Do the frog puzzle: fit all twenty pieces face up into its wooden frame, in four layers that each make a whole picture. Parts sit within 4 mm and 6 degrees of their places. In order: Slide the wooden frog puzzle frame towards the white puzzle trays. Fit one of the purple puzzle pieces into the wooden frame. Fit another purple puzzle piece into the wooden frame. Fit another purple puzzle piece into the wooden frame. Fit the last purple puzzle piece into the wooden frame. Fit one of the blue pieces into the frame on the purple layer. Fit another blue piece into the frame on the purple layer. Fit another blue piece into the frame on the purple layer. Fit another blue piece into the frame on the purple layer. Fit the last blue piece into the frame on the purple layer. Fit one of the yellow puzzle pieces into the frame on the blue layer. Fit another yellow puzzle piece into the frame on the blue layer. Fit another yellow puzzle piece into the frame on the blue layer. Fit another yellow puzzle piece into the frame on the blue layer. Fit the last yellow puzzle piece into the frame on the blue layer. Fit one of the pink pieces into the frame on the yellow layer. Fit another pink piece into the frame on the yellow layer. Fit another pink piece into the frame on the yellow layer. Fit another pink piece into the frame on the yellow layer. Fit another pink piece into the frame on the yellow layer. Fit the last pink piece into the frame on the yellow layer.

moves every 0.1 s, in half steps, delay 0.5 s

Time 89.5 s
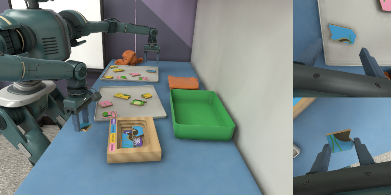C525 R443610423500600500476500403048e404534362 L512607640501600501403500525077e443542611

R597512521496474506500
R568516514497482503500
R540518508498488501500
R519514500
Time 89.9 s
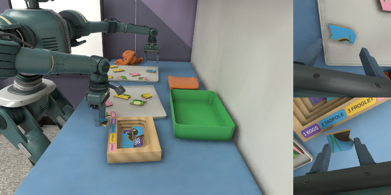C525 R464608427495600496495496400048e422533372 L512607640500600501403500525077e443542611

hold
hold
hold
hold
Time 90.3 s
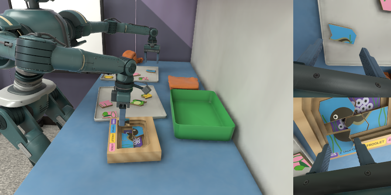C525 R479611431493600493510494401048e433534383 L512607640500600501403500525077e443542611

R501518502 L498518501
R501534504502498499500 L496536501
R501532504 L497544503
R503518501 L497542503
R503510501 L498542501
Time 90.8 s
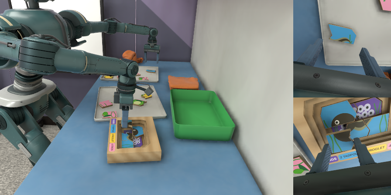C525 R480612430493600493510494401048e433535383 L512607640501600501403500525077e443542611

R501506502501500497500 L500542500498500501500
R501504502506500494500 L500534500
R500504500510500491500 L498524501
R500504500510500493500 L500512500
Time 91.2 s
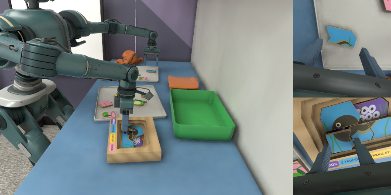C525 R480617431494600494511494401048e434538384 L511614640500600501403500525077e444544611

R500504500506500494500 L500506500
R500504500503500497500
hold
L500500500
